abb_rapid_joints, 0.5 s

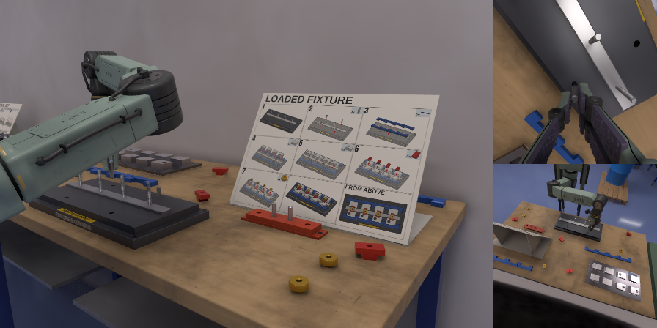R joints 20 107 -81 82 -74 100 -160, 739 221 955, 0 0 -100, -70 71 0, 9. Torso joints 595. Base. Camera 32 -540 1164, 87 45 -22, 46 -89 -2
MoveAbsJ [20.2,107.4,-81.4,82.4,-73.7,100.2,-159.6], vmax, fine, tool0;
g_MoveTo 8.9;
Set_torso [594.6];
Set_base [0.0,0.0,0.0];

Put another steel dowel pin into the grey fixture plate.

MoveAbsJ [20.9,105.0,-83.1,84.9,-75.6,97.7,-158.7], vmax, fine, tool0;
g_MoveTo 0.0;
